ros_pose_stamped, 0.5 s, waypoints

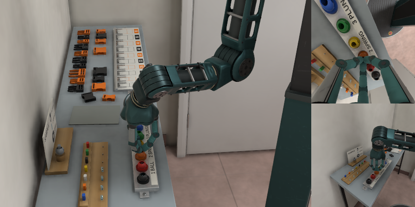R 271 230 53, 0 0 -100, -89 46 0, 2, tips 0 -9 152, 8 5 153, -8 5 152. Base. Camera -186 1033 738, 39 -77 -51, -89 -46 0
pose: {position: {x: 0.2711, y: 0.2302, z: 0.0529}, orientation: {x: 0.518, y: -0.855, z: 0.000, w: 0.000}}
gripper: {position: 0.0017}
thumb: {thumb_x: 0.0000, thumb_y: -0.0090, thumb_z: 0.1525}
index: {index_x: 0.0081, index_y: 0.0047, index_z: 0.1527}
middle: {middle_x: -0.0078, middle_y: 0.0045, middle_z: 0.1523}
base: {forward: 0.0000, left: 0.0000, turn_left: 0.000}

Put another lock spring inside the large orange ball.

pose: {position: {x: 0.2715, y: 0.2303, z: 0.0504}, orientation: {x: 0.518, y: -0.855, z: 0.000, w: 0.001}}
gripper: {position: 0.0032}
thumb: {thumb_x: 0.0000, thumb_y: -0.0102, thumb_z: 0.1525}
index: {index_x: 0.0093, index_y: 0.0053, index_z: 0.1528}
middle: {middle_x: -0.0087, middle_y: 0.0052, middle_z: 0.1522}
base: {forward: -0.0003, left: 0.0000, turn_left: 0.000}
